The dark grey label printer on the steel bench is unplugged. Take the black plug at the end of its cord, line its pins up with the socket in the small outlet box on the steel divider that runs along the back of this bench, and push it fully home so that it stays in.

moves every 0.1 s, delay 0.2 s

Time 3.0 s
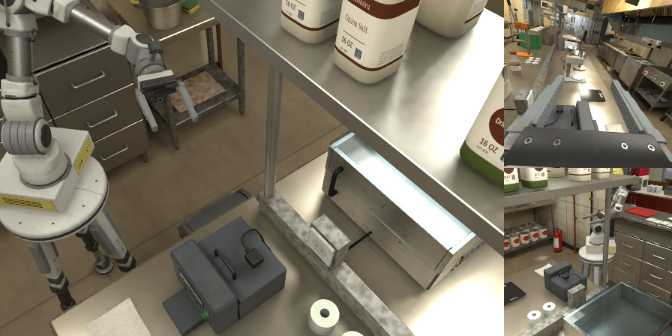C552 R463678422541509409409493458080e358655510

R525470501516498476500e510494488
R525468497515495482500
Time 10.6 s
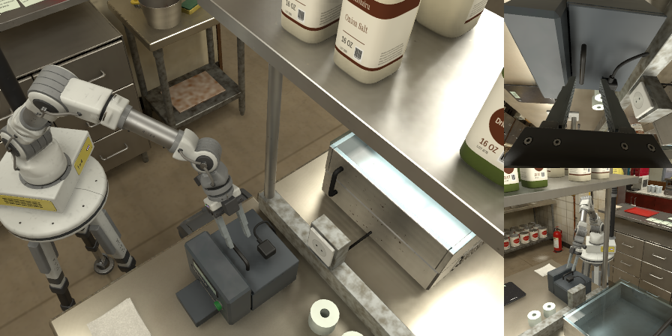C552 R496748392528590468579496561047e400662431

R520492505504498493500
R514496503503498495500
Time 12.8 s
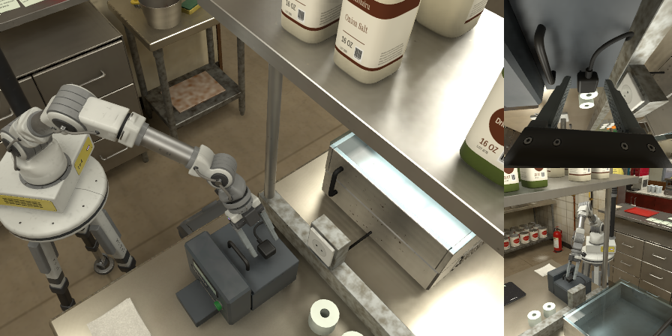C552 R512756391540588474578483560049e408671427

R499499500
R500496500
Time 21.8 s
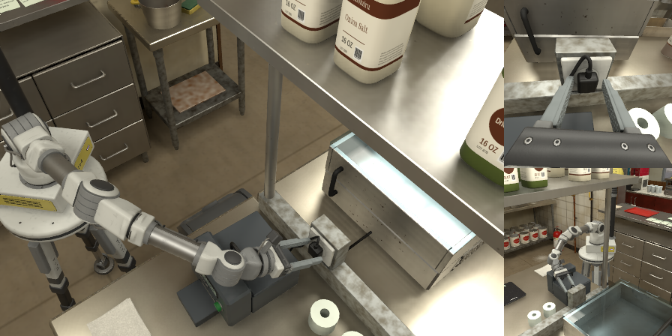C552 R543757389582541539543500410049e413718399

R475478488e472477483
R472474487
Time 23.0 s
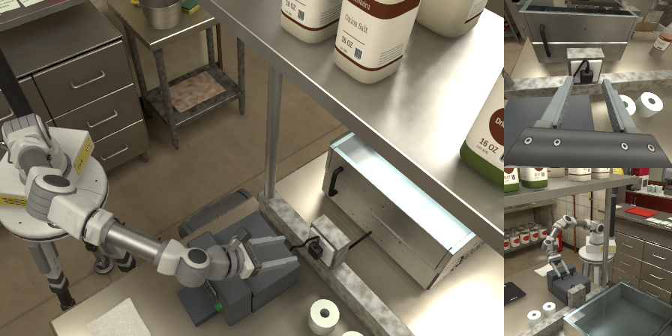C552 R526741381582542539543500410049e396702390

hold
hold
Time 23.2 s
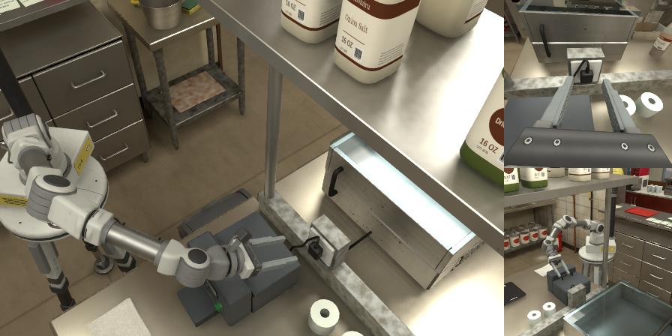C552 R526741381582542539543500410049e396702390

hold
hold
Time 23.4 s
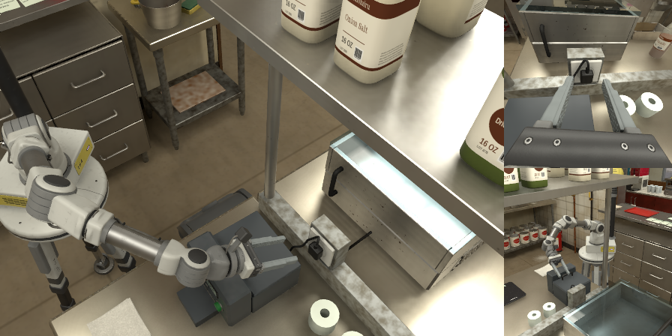C552 R526741381582542539543500410049e396702390

hold
hold
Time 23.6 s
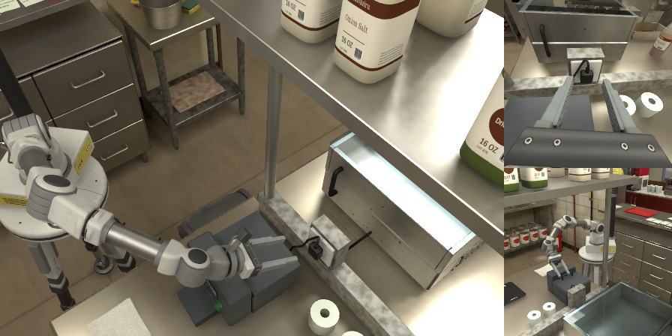C552 R526741381582542539543500410049e396702390

done
